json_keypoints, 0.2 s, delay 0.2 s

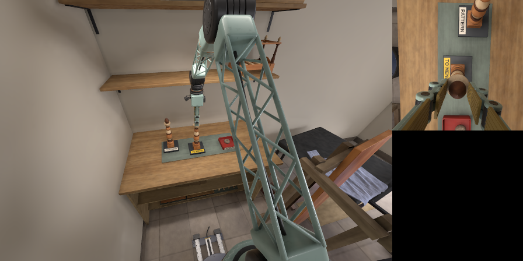R 908 -4 325, 0 0 -100, 99 -14 0, 44. Base. Camera 63 191 934, 76 -17 -63, -22 -98 0
{"arm": {"points": [908.3, -3.7, 445.0, 876.8, 1.0, 325.0, 940.0, -8.0, 325.1]}, "base": [0.0, 0.0, 0.000]}

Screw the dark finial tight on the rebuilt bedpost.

{"arm": {"points": [908.5, -3.8, 444.9, 880.8, -19.8, 324.9, 935.9, 12.6, 324.9]}}
